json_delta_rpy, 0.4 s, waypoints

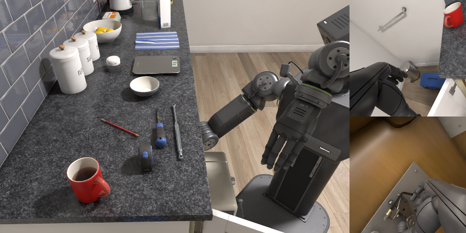R 674 -306 310, 25 96 -12, 95 -26 -15, 27, tips 13 12 91, 13 66 91, 5 37 62, -8 34 55, -18 33 50. L 468 -5 729, 0 0 -100, -100 0 0, 81, tips 13 10 103, 18 -89 104, 3 -90 105, -11 -90 102, -24 -88 86. Camera 893 98 1133, -55 -53 -64, -69 72 0

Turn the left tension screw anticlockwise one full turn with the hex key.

{"right": {"position": {"x": 6.9, "y": 0.6, "z": -0.9}, "rotation": {"roll": -0.1, "pitch": 0.0, "yaw": 0.0}, "grip": 0.20, "thumb": {"thumb_x": 1.2, "thumb_y": 8.1, "thumb_z": -0.5}, "index": {"index_x": 1.3, "index_y": -8.0, "index_z": -0.1}, "middle": {"middle_x": 0.0, "middle_y": -0.5, "middle_z": -0.3}, "ring": {"ring_x": 0.0, "ring_y": 0.0, "ring_z": 0.1}, "little": {"little_x": 0.4, "little_y": 0.0, "little_z": 0.5}}, "left": {"position": {"x": 0.0, "y": 0.0, "z": 0.1}, "rotation": {"roll": 0.0, "pitch": -0.1, "yaw": 0.0}}}
